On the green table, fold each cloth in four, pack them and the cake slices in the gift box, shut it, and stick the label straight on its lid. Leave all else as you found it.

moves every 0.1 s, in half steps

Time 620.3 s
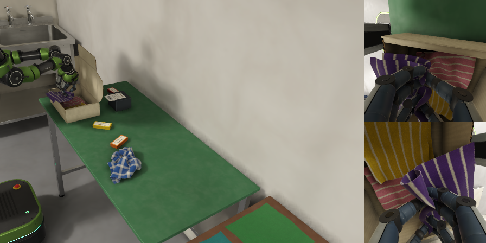C531 R345743707475597497421477442000t500498644i512508645m488509647e304679623 L335743720489597477579522558000t500504644i512492645m488493647e246682692

R534526526512500484500 L534524526512500484500
R534526526514500482500 L534526526514500482500
R533528524515500481500 L534528526514500479500
R534530523516500480500 L534530523515500478500
R533530521517500477500 L530530521517500477500
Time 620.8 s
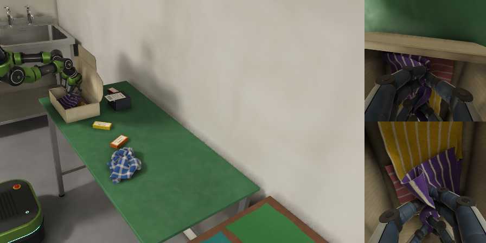C531 R352748712485599505420491441000t500498644i512508645m488509647e305678624 L342748726500599485580509559000t500504644i512492645m488493647e248681693

R526528517515500478500 L526526517516500480500
R518522514514500482500 L519520512514500482500
L511512506
R504506502
R500500500
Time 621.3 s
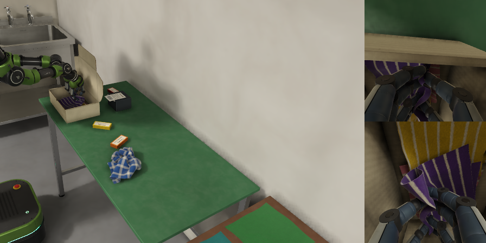C531 R357753716498599514420506441000t500498644i512508645m488509647e304678624 L348753729512599494581494559000t500504644i512492645m488493647e247682692

L497500500501500499500
hold
hold
L499498499
hold
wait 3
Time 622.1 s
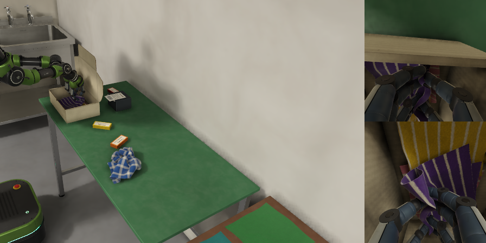C531 R357753716498599514420507441000t500498644i512508645m488509647e304678624 L348753729513599494581493559000t500504644i512492645m488493647e247682692

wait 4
R499498499500500497500
R499500499502500496500t500520487i500487494m500481490 L499500499501500499500t500480487i500513493m500519490
R497500497t500502496i500499499m500495496 L497500500502500496500t500497496i500501498m500504496
R497498497504500496500t500484501i500510502m500509499 Lt500514500i500489501m500490499
R497498497503500494500t500480502i500513502m500513500 L496498498503500494500t500519502i500487502m500486500
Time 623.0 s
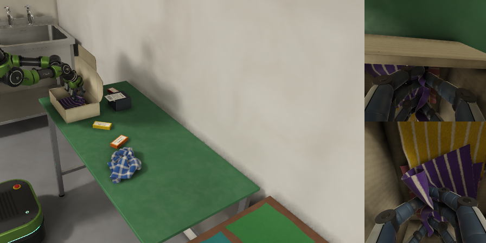C531 R357754716500599515420509441004t500491644i512512645m488511646e304679623 L347754730514599495580491559004t500510643i512488645m488489645e246682692

R497498497503500494500t500479502i500514502m500515501 L497498497504500496500t500521503i500486503m500484501
R497498497503500494500t500490501i500507501m500508501 L497498497504500496500t500510501i500493501m500491501
Rt500497500 Lt500503500m500497500
Lt500499500m500501500
Rm500499500
hold
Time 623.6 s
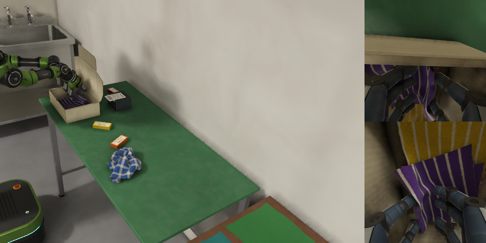C531 R357753716503599517420512441028t500477645i512522647m488522647e303679622 L347753730517599497580488559028t500523645i512478646m488478646e245682691

hold
R499488499 L499488499
R497474497500502503500 L497476497
R496458496498502504500 L494458497499500501500
R495444494497500506500 L490446495496500504500
R492436491495500507500 L487436495494500505500
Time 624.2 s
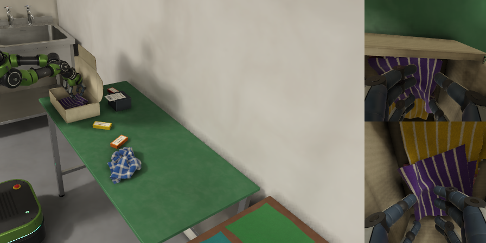C531 R357749716502599516419511442028t500477645i512522647m488521647e302680620 L347749729516599497580489559028t500523645i512478646m488479646e243683690

R491434487494500508500 L485434492494500508500
R488436484494500508500 L482434492494500508500
R487436482495500507500 L481436491495500507500
R482438481497500506500 L476438489497500506500
R481438479496500504500 L475438488497500506500
